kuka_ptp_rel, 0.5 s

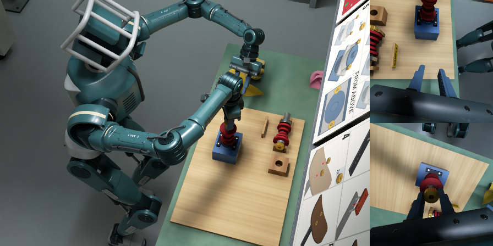R joints 110 20 -97 84 -72 93 -139, 482 -62 1053, -1 -1 -100, -37 93 0, 30. L joints 92 42 -88 81 122 -82 110, 503 138 1003, -17 -52 -84, -95 32 0, 31. Torso joints 370. Base. Camera 558 -1147 2521, -13 58 -80, 99 16 -4

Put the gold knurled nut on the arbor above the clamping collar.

R: PTP_REL {A1 -0.46, A2 0.07, A3 -0.18, A4 0.29, A5 -0.39, A6 -0.45, A7 0.14}
R: GRIP(20.7)
